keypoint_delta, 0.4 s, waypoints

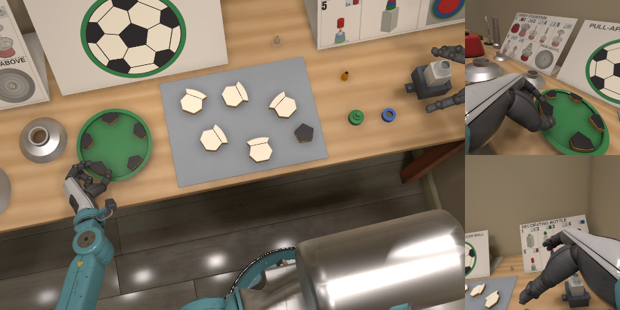R 407 1082 430, -78 59 20, 15 -13 98, 96, tips 15 -12 123, 21 106 124, 4 106 125. L -315 1308 298, 32 62 72, 91 0 -41, 21, tips 15 -22 124, 15 -72 125, 6 -43 67. Base. Camera 1352, 0 97 25, 100 0 0

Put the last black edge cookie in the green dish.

R500500500 L500509501487500506514500494t500495499i500505499m500500501
